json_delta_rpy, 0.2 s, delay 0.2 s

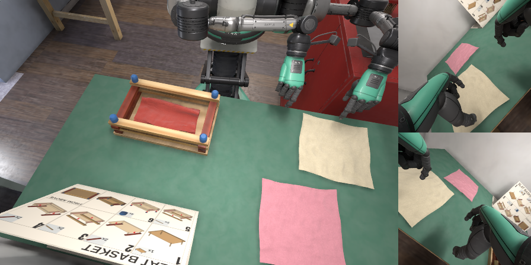R 454 199 931, 0 -1 -100, 100 -2 0, 47, tips 15 4 124, 15 89 125, 6 44 74, -10 40 66, -21 39 59. L 484 392 932, 0 0 -100, -93 36 0, 47, tips 15 -5 124, 15 -89 125, 7 -44 75, -10 -40 66, -22 -39 59. Base. Camera 950 -67 1511, -48 -4 -88, -10 100 1

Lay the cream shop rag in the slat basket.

{"right": {"position": {"x": -0.3, "y": -0.2, "z": 0.0}}, "base": {"forward": 8.3, "left": 8.8, "turn_left": 0.0}}
